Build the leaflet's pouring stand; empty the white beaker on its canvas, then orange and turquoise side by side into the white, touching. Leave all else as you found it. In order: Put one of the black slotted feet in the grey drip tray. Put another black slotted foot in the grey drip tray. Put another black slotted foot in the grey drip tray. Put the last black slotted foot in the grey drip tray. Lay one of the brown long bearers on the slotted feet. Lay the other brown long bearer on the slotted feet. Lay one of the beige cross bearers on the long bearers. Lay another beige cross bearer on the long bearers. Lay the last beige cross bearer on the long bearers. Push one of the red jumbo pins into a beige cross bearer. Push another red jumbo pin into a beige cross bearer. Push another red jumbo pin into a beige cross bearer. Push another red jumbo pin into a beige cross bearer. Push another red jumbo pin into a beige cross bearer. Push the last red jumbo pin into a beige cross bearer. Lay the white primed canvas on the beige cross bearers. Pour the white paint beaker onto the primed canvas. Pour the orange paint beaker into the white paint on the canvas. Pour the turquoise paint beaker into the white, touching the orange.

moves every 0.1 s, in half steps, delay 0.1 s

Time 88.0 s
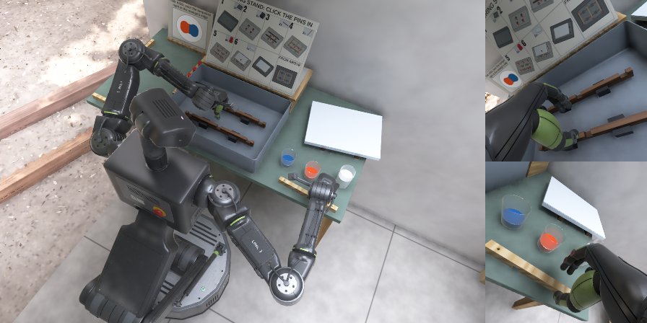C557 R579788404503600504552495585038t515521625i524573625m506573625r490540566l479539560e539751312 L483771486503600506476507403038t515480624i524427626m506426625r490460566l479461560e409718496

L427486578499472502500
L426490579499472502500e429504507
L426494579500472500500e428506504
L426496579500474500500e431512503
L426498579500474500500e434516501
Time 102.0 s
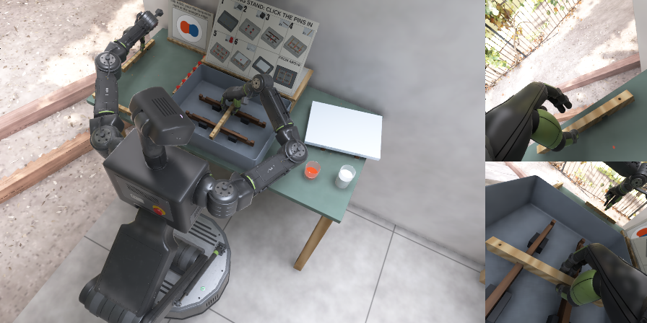C557 R497790499490599492412495547012t516533624i524560625m506560625r490543556l478542551e553765429 L384789589496600502589505454038t515480624i524427626m506426625r490460566l479461560e382743504

R498498499
hold
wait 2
R501502498
R501506498
R501508498
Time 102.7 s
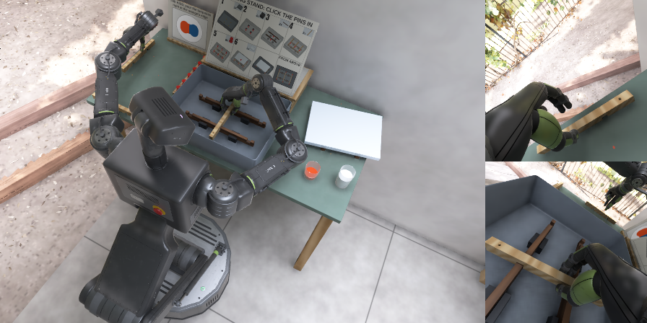C557 R497791499490599492412495546012t516533624i524560625m506560625r490543556l478542551e553765429 L384789589496600502589505454038t515480624i524427626m506426625r490460566l479461560e382743504

R501508498502500501500
R501508498
R501508498
R501510498500502500500
R501496498t500511497
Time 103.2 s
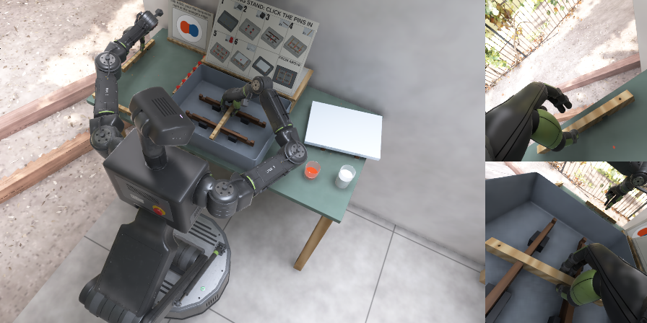C557 R497792500490599493412494546012t516533624i524560625m506560625r490543556l478542551e553767428 L384789589496600502589505454038t515480624i524427626m506426625r490460566l479461560e382743504

hold
hold
hold
hold
hold
R503502502490500506500
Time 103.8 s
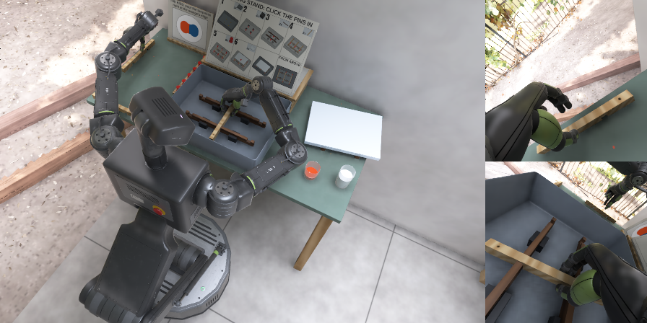C557 R497792500490599493412494547012t516533624i524560625m506560625r490543556l478542551e553766428 L384789589496600502589505454038t515480624i524427626m506426625r490460566l479461560e382743504

R507506504479500508500
R502504501484500507500
R499502495
R498502496
R498502499
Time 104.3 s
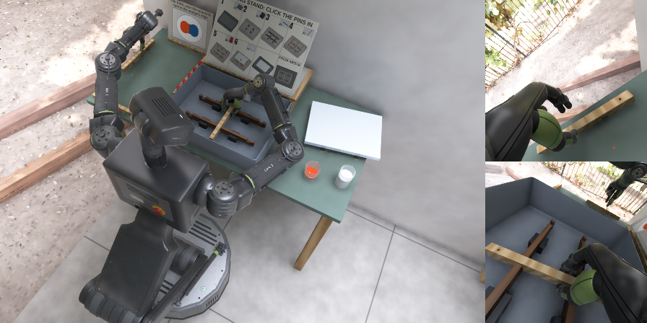C557 R497793500485597483412495548012t516533624i524560625m506560625r490543556l478542551e551767431 L384789589496600502589505454038t515480624i524427626m506426625r490460566l479461560e382743504

R504502498
R507502495
hold
R502502497
hold
